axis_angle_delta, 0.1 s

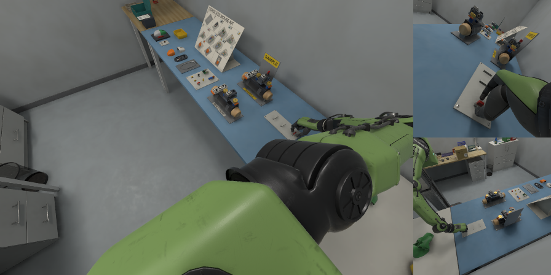R 167 -677 29, 0 0 -100, 100 -3 0, 9, tips 15 30 124, 15 64 125, 6 43 75, -10 40 67. Base. Camera 105 -36 704, 40 -26 -88, -54 -84 0

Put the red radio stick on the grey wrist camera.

position: 0.0 0.0 0.0; gripper: 0.8; thumb: 0.0 0.2 0.0; index: 0.0 -0.2 0.0; middle: 0.0 0.0 -0.1; ring: 0.0 0.0 -0.1
base: 0.0 0.0 0.0
